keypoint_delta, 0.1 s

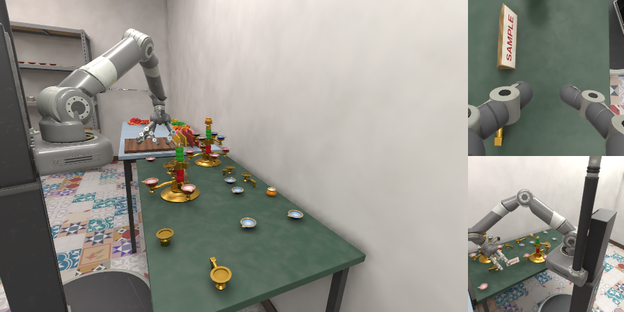R -381 292 1224, 20 87 -46, -92 0 -39, 28, tips 0 -26 176, 30 124 157, 0 25 179, -30 122 159. Base. Camera 455, 1 28 96, 100 -5 0

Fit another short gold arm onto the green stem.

R504513519505499501497499498t500500500i500499500m500501500r500503497 B500500500
